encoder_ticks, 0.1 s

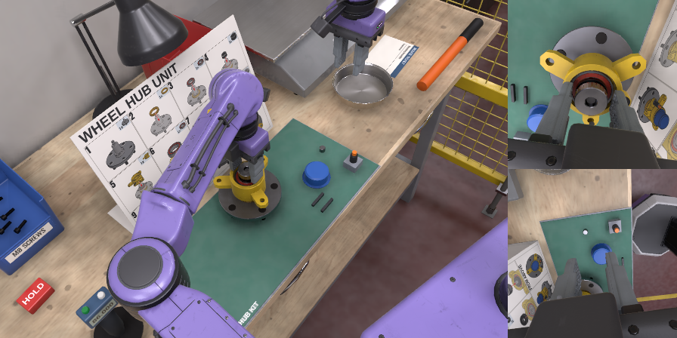R joints 138 31 46 84 -18 -100 138, 550 -211 258, 0 0 -100, -96 -29 0, 31. L joints 90 19 93 78 -53 -114 -157, 552 44 123, 0 0 -100, 96 28 0, 45. Torso joints 792. Base. Camera 40 319 888, 52 -30 -80, -57 -82 -7
3620,2406,2570,3001,1839,910,3615,31,3076,2267,3110,2936,1451,745,258,45,792,0,0,2048

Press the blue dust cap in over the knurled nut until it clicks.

3665,2486,2533,3057,1817,900,3591,31,3115,2241,3106,2920,1496,722,284,45,793,0,0,2048
